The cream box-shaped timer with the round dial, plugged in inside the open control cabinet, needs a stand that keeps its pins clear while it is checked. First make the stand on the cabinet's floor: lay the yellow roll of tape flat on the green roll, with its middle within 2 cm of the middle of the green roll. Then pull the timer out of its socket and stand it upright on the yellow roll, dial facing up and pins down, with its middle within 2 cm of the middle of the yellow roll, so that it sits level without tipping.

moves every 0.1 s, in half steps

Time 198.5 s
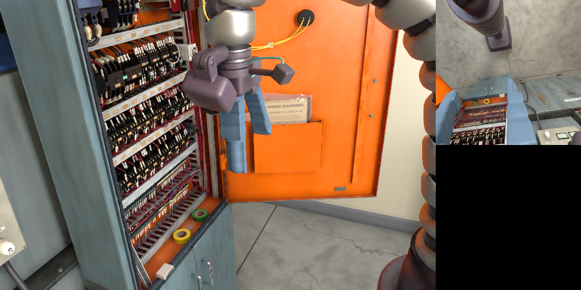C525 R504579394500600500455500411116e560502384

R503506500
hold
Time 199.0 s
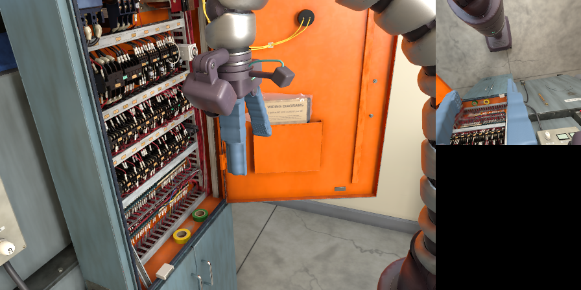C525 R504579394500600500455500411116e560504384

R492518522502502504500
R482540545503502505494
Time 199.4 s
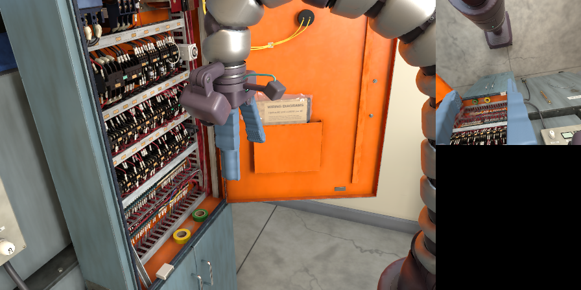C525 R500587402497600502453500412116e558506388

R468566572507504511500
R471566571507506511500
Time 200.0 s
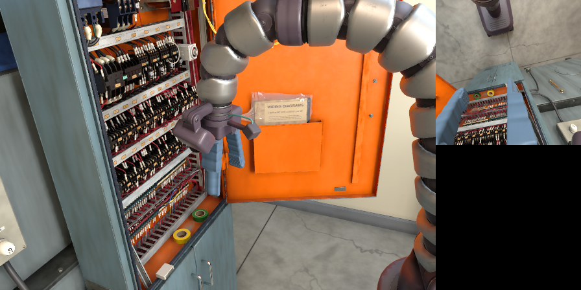C525 R490608424489599506448500414101e551515402

R471566571507504513500
R469568573507506513496
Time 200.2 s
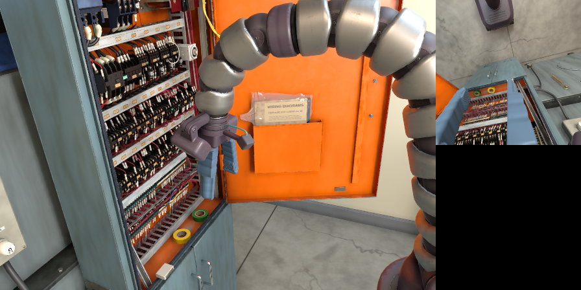C525 R485617434485598509447499415097e548519407

R468564572508506512500
R468562572508506512497
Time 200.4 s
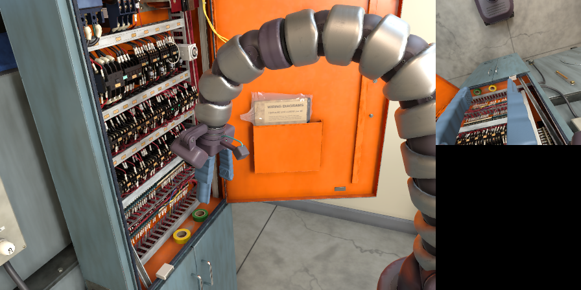C525 R481625442481598511445499416093e545523412

R469564570506508512500
R468564572506508512497
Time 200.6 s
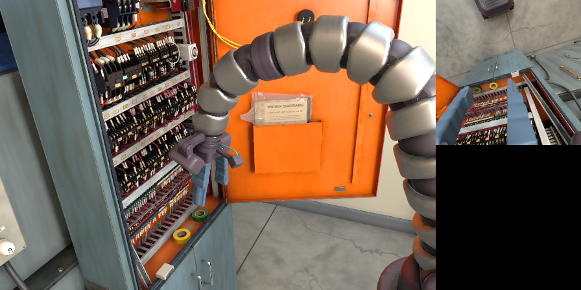C525 R477632450478597513443498418090e542528417

R469564573508506512500
R469566573508506512496
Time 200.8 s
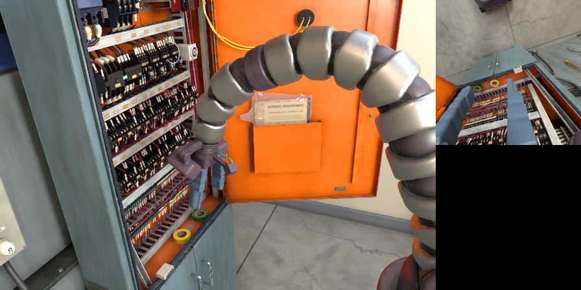C525 R474640458476596515441498419087e538534423

R469564570507508513500
R469564570507508513497
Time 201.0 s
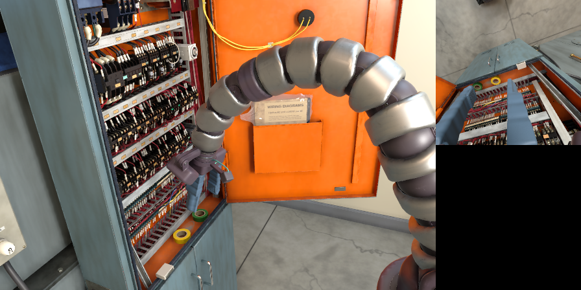C525 R471646464473595517440497420083e535540428

R466564570507506513500
R467566566507506511500
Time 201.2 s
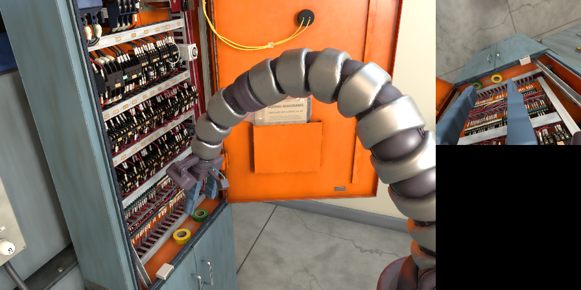C525 R467653472470593519438496422080e532546434

R464570564507506511500
R462572557507504511497
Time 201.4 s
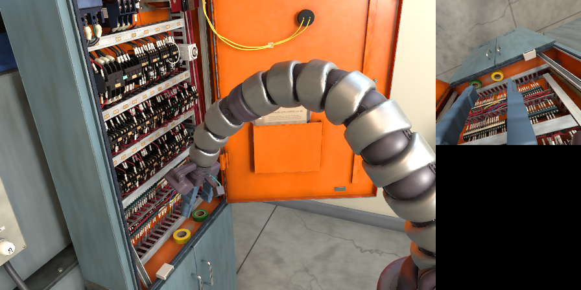C525 R462663481467592521436495423080e528554439

R461576551505504509500
R460578550507504508500
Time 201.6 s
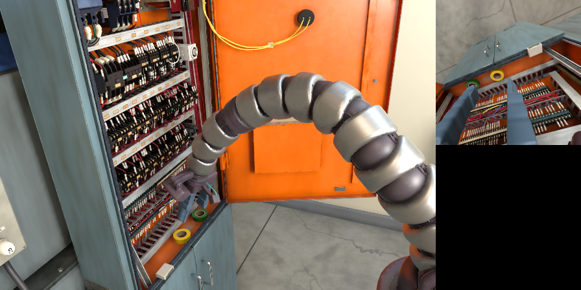C525 R459670485465591522436494423077e524563443

R461580543507502508500
R463580537507502508500
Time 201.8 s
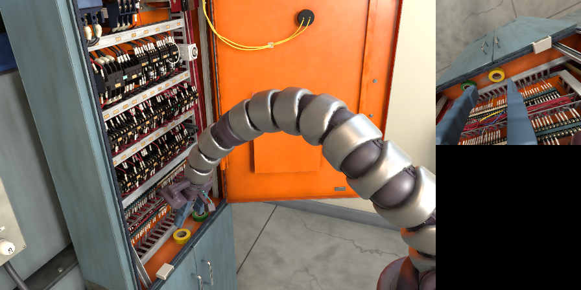C525 R454679491464590523435494424077e520572446

R465560531
R477548520505500504500
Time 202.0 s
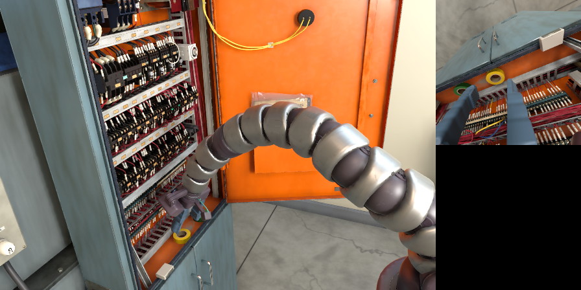C525 R450689495462589525435493424077e516581448

R486522512
hold
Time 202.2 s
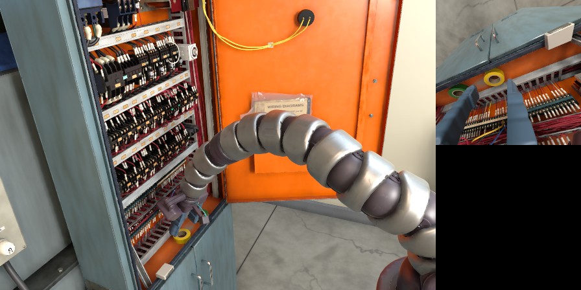C525 R448693497461589526435494424077e514584448

hold
hold
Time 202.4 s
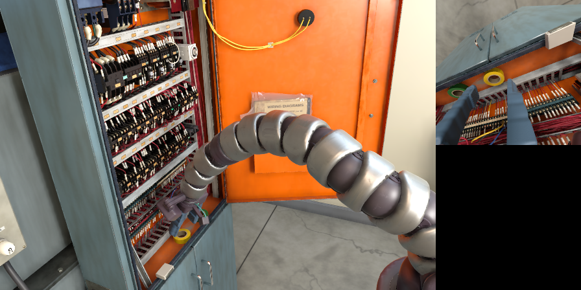C525 R448692497461588526435494424077e514584448

hold
hold
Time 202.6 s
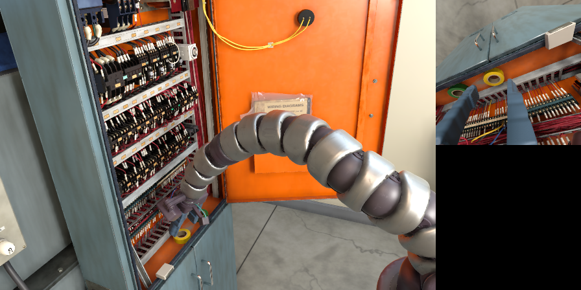C525 R448692497461588526435494424077e514584448

R503494497
hold
